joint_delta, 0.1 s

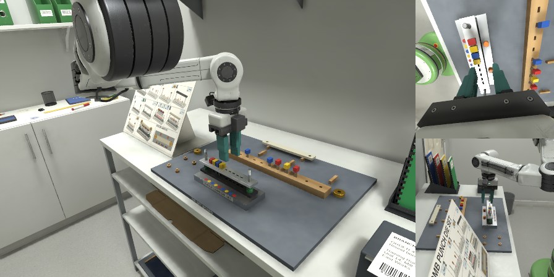R joints -88 75 99 127 -73 -92 50, 613 118 120, 0 0 -100, 100 -1 0, 34. Torso joints 485. Base. Camera 169 -333 443, 58 71 -40, 75 -66 -7

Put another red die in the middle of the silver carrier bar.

R582489477442498493479500 B500500500
